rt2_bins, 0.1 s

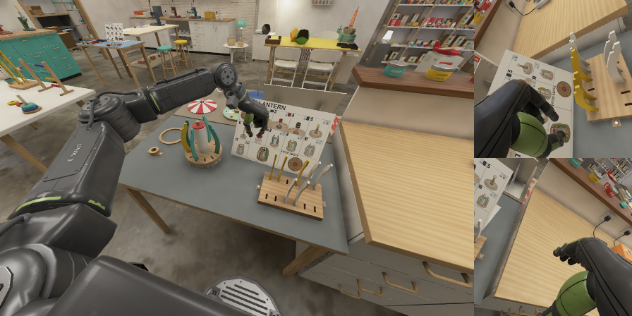R 351 -341 1197, 1 0 -100, 97 -25 1, 96, tips 15 -12 123, 21 106 124, 4 106 125, -13 107 122, -28 104 102. L 564 97 1057, 2 0 -100, -37 93 -1, 7, tips 15 -31 124, 16 -62 126, 7 -43 74, -10 -40 66, -22 -39 60. Base. Head 17 46. Camera 100 23 1409, 67 21 -72, 30 -96 0

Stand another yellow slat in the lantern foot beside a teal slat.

0 128 128 128 128 128 128 0 128 128 128 128 128 128 128 128 128 128 128 128 128 128 128 126 111 122 128 128 108 238 128 128 128 128 128 128 128 128 128 128 128 128 128 128 128 128 128 128 128 128
